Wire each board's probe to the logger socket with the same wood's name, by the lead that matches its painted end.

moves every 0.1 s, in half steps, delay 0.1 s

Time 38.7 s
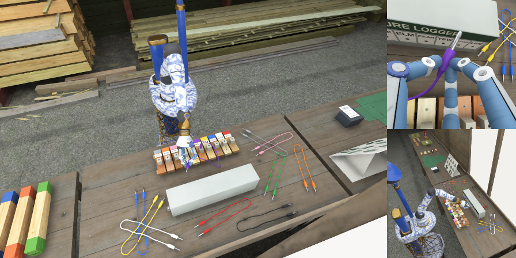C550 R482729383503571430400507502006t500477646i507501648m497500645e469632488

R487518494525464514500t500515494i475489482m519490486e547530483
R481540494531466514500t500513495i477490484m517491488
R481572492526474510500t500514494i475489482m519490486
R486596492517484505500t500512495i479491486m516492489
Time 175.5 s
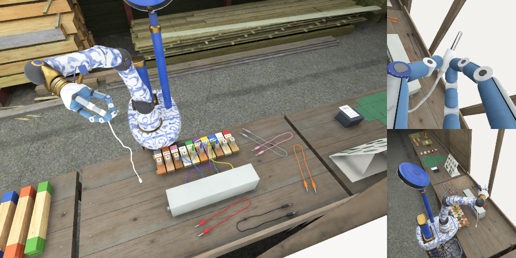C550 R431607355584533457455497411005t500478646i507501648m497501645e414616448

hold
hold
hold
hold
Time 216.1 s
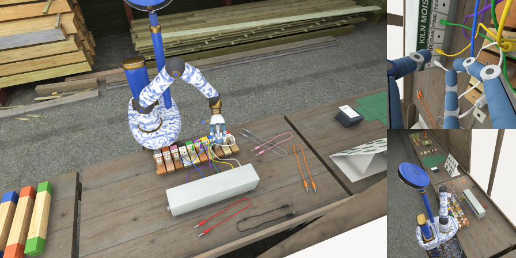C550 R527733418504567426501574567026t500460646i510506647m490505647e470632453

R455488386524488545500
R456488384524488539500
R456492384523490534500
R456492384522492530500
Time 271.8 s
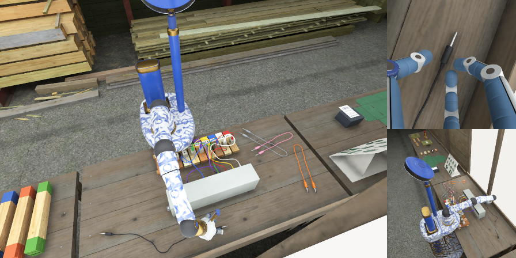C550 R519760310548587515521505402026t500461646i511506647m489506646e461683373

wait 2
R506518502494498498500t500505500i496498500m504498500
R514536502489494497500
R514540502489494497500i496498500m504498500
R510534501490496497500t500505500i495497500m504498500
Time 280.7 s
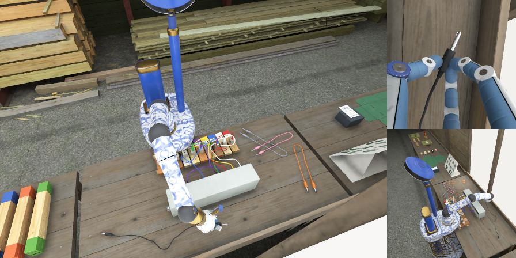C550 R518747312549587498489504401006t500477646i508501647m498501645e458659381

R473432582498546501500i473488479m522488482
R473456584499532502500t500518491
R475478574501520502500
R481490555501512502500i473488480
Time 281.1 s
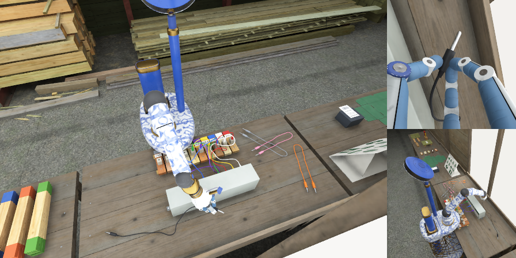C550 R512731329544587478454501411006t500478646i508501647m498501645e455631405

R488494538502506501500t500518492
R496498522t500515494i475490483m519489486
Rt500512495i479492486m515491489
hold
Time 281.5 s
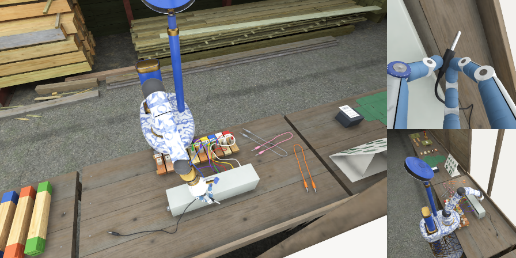C550 R510730336543587477450501413006t500478646i508501647m498501645e454628409

hold
hold
B497496500
B493489500
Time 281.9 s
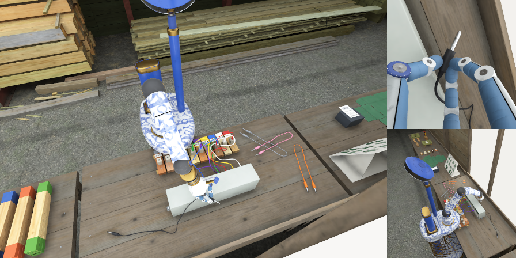C550 R510730336543588477451501413006t500477646i508501647m498501646e454628409

B487481500
B483474500
B479468500
B477464500
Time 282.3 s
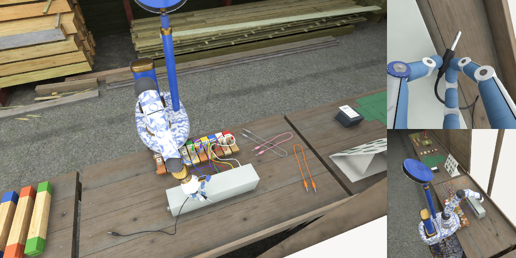C550 R499730339542588477451501413006t500477646i508501647m498501646e445628412

B475463500
B475462500
B476463500
B478466500
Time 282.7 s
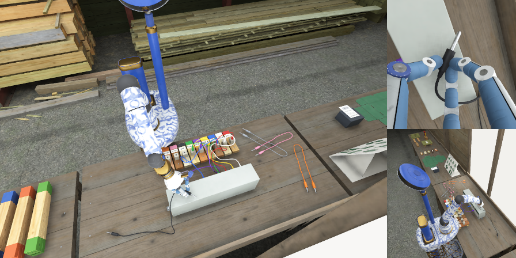C550 R480730344543588477451501413006t500477646i508501647m498501646e426628417

B480471500
B484477500
B490484500
B495492500
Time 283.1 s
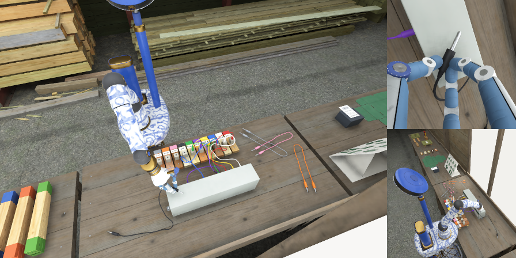C550 R466730348543587477451501413006t500477646i508501647m498501646e411628421

hold
hold
hold
R498500499
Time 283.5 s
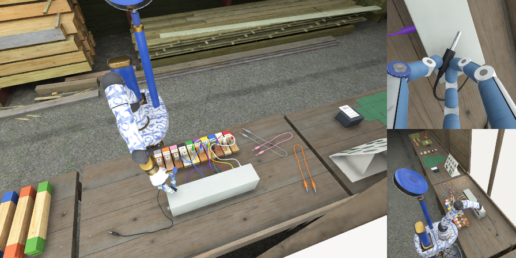C550 R465730348543588477451501413006t500477646i508501647m498501646e409628422

hold
hold
R491502524500504500500
R482506553500512500500
R476514580498524499500
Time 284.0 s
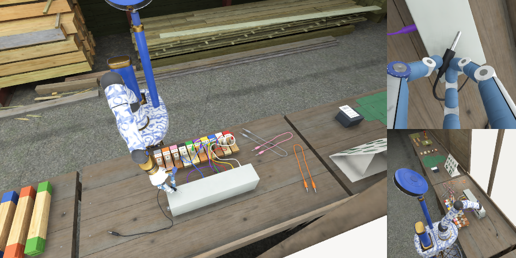C550 R464731350542588477450501414006t500477646i508501647m498501646e408627423

R472526594498534501500t500514494i478491485m517490487
R471538583497544503500t500516493i476490483m519489485
R478546565499550504500t500517492i474488481m521488483
R488556540499554502500t500518491i473488479m522487482
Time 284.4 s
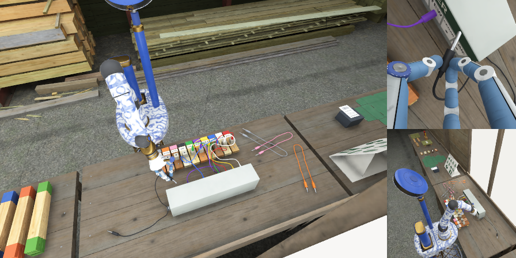C550 R457738369533587463426499432006t500477646i508501647m498501645e410621437

R494564521498552501500
R497566503497540503500
R500562492497528503500t500518492i473488480
R504548487499514502500
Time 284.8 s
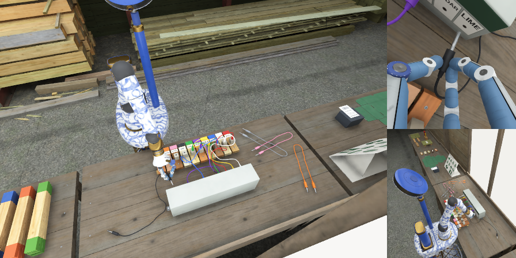C550 R456751373518587453408498461006t500478646i508501647m498501645e422626431

R505534485500504500500
R503516490t500515493i475490483m519489485
Rt500512495i479492487m516491489
hold
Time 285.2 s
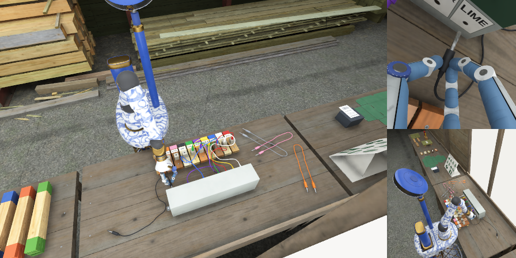C550 R456757370515587452406497465006t500478646i508501647m498501645e424630426

hold
R503500490502508501500i479491486
R507498483504516501500
R512498483502512501500
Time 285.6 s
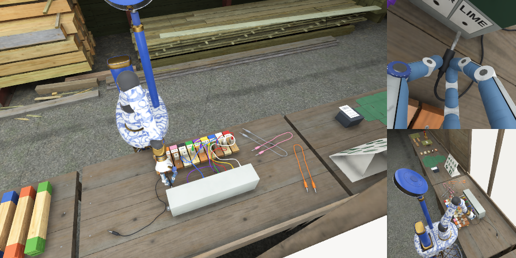C550 R457757369513587453405498469006t500477646i508501648m498502646e428630428

R507498485
R502500488
R502500492
hold
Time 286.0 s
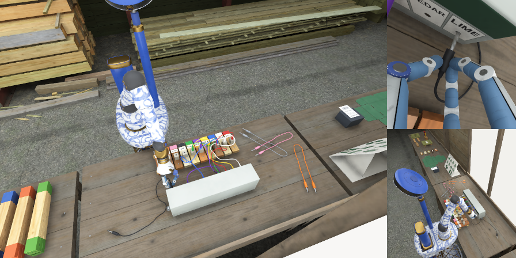C550 R458757366512587453404498472006t500477646i508501648m498502646e430631428

R501498498
hold
R500500500
Rt500515493i476490483m519489485
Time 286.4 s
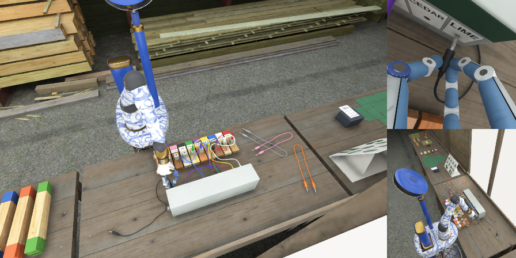C550 R458757366512587453404498472006t500477646i508501648m498502646e431631428

R502500492t500521489i469486475m526485477
R505498483t500522489i468485474
R506500481i468485473m526484476
R506500479t500523488i467484471m528484474
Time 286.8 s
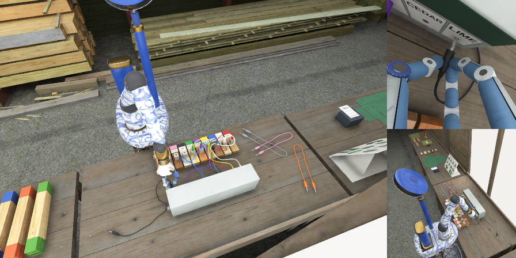C550 R459757364512587453404498472005t500478645i507501647m498502645e432632428

R504500478t500526485i464483466m531482469
R504498478t500529483i462481462m534481465
R506498475t500530482i461481459m535480462
R506500473
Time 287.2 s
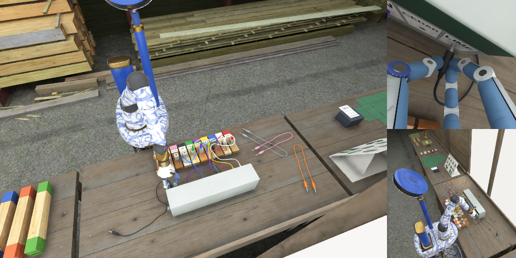C550 R459757362512588453404498471004t500479645i506501647m497501645e434633428

R505500476
hold
hold
R502500488
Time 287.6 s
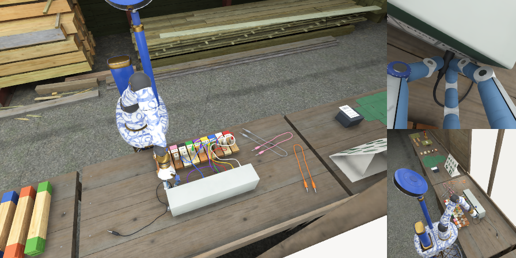C550 R460757360512588453404498471004t500479645i506501647m497501645e436634428

hold
R499500496
R497500503
R496500505
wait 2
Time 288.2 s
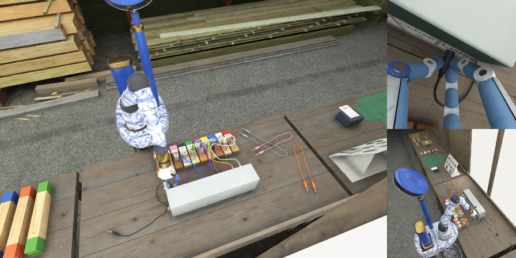C550 R460757360512587453404498472004t500479645i507501647m498501645e434633427

Rt500512494i473488478m522487481
Rt500482499i503505499m492504501
Rt500484498
Rt500484498
Rt500489501
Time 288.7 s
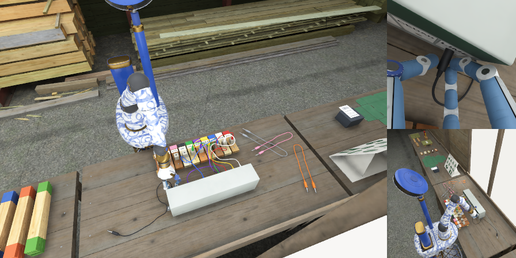C550 R460757360512587453404498472016t500467644i508503646m494503645e434633427

Rt500496503
Rt500500503
R500500500t500503502
hold
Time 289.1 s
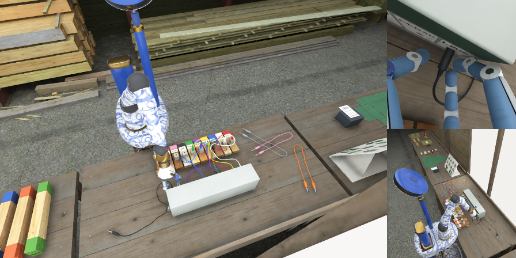C550 R460757360512587453404498472027t500459646i510506646m490505646e434633427

hold
hold
R493480508501494502500
R484462512503482505500
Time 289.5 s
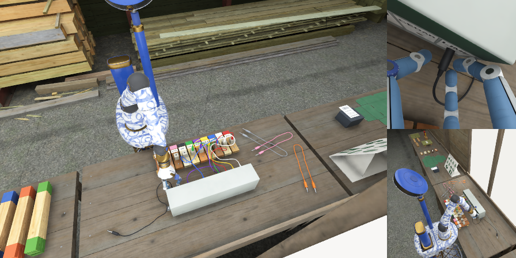C550 R460757360512587453404497471025t500461647i510506646m490505646e434633427

R475462507503462511500
R468472495503442518500
R467484484505434518500e459490483
R467494478503434518500
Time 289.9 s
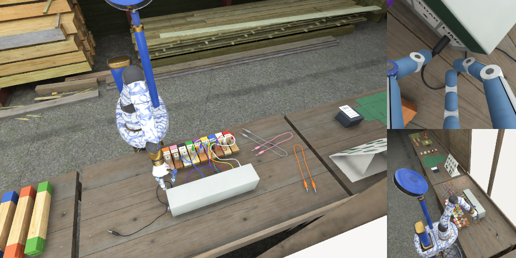C550 R454750361518590459420489441025t500461647i510506646m490505646e429628432

R469500472501434519500
R468502469499432518500
R468502469497432518500
R466502469497434518500
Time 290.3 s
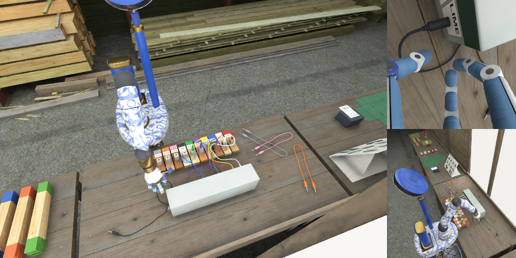C550 R447750355523593470461480410025t500461647i510506646m490505646e421629425

R468502469497434518500
R468504469497434518500
R466502469495434517500
R466502469495434517500
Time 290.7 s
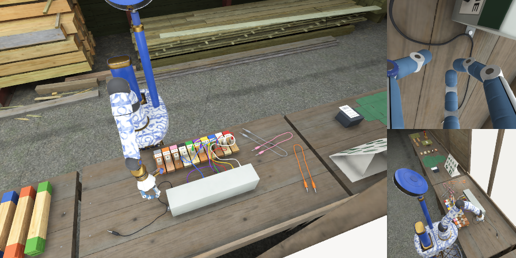C550 R440750348523595478513475404025t500461647i510506646m490505646e415632418

R466502469495434517500
R466504467496432520500
R468502467496434520500
R468502469497434518500
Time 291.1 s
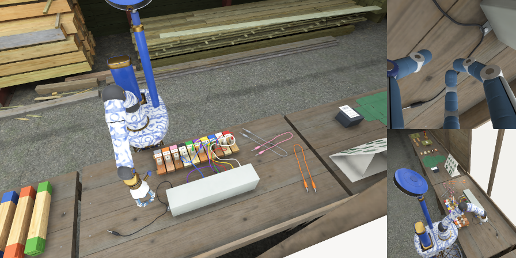C550 R432751341518597486562477425025t500461647i510506646m490505646e410636411

R468504469499434518500e495526474
R466504467500434521500
R468502467500434521500
R468502469502434521500
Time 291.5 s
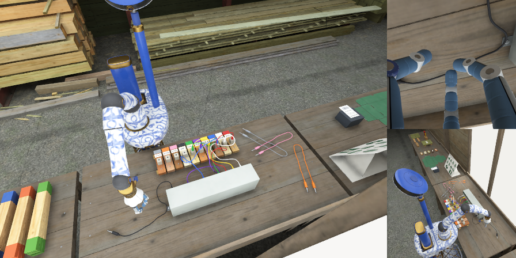C550 R425752334509599492593489466025t500461647i510506646m490505646e409642406

R466504469504436522500
R468504467506436523500
R468502467508436523500
R468502467510436524500
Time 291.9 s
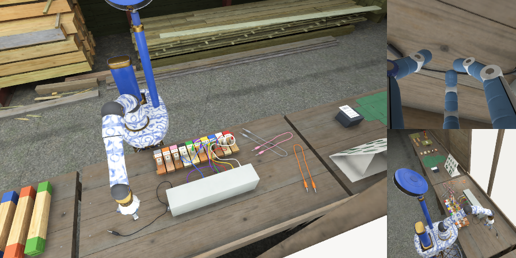C550 R417752327495600497599505515025t500461647i510506646m490505646e408649400

R468504467513436525500
R468504467515438526500
R469504470519440527500
R469504470521440527500
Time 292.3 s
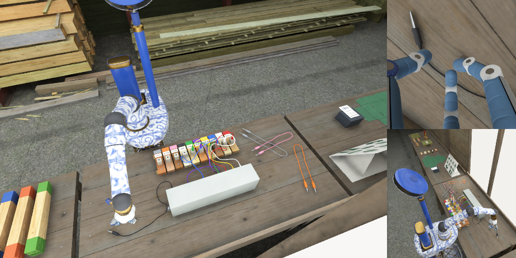C550 R409753320477597501578518560025t500461647i510506646m490505646e409658394

R470506468525442528500
R469508470527446529500
R473516473523456526500
R477522478519468518500
